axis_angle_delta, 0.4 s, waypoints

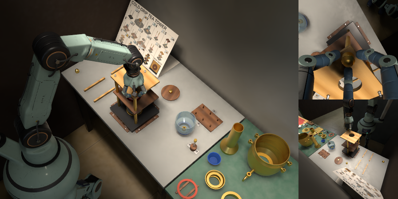R 376 -249 1032, 0 0 -100, 1 100 0, 34, tips 0 -25 147, 22 13 146, -22 13 147. Base. Camera -377 -677 2256, 51 24 -83, 43 -90 1

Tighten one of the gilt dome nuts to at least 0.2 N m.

position: 0.0 0.0 0.0; rotation: -0.01 0.00 1.00 42.1; gripper: 3.5; thumb: 0.0 0.0 0.0; index: -0.1 0.0 0.0; middle: 0.0 0.0 0.0
base: 0.0 0.0 0.0
